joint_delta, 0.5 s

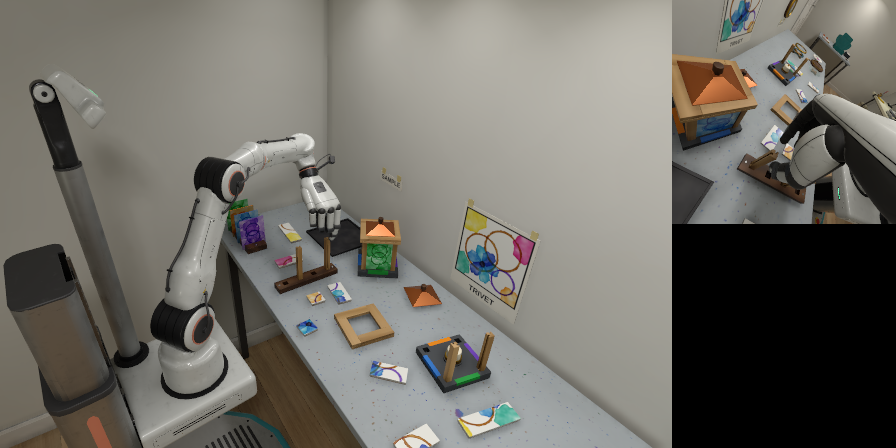R joints -29 28 75 -73 122 83, 603 158 176, 0 0 -100, -9 -100 0, 23, tips 21 35 177, 22 97 178, 9 62 105, -14 57 94, -30 56 84. Torso joints 406. Base. Camera -94 -799 903, 53 68 -51, 80 -60 2

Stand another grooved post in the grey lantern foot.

R500503517517473526492t500506500i500496500m500499499r500500500l500500500 B500500500
